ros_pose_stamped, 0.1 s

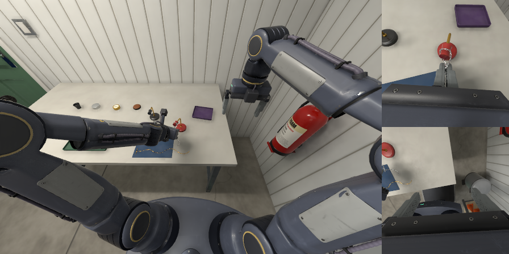R 425 -133 273, 0 0 -100, 0 -100 0, 110. L 463 151 76, 69 -15 -71, -22 -98 0, 3. Camera 49 9 600, 65 8 -76, 12 -99 0
right_pose: {position: {x: 0.4249, y: -0.1328, z: 0.2725}, orientation: {x: 1.000, y: 0.000, z: -0.001, w: 0.000}}
right_gripper: {position: 0.1100}
left_pose: {position: {x: 0.4628, y: 0.1514, z: 0.0760}, orientation: {x: 0.918, y: -0.100, z: 0.381, w: 0.041}}
left_gripper: {position: 0.0026}

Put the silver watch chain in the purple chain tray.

right_pose: {position: {x: 0.4251, y: -0.1327, z: 0.2724}, orientation: {x: 1.000, y: 0.000, z: -0.001, w: 0.000}}
left_pose: {position: {x: 0.4544, y: 0.1535, z: 0.0981}, orientation: {x: 0.921, y: -0.102, z: 0.374, w: 0.039}}
left_gripper: {position: 0.0000}
